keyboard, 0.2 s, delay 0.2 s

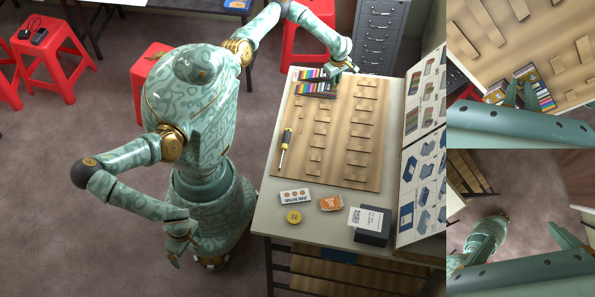R -254 1473 652, 0 100 0, -52 0 -86, 110. L 322 1626 1456, -1 100 0, -86 -1 -52, 16. Base. Camera 1701, -8 82 57, 100 9 0

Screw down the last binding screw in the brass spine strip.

L> a1 q25
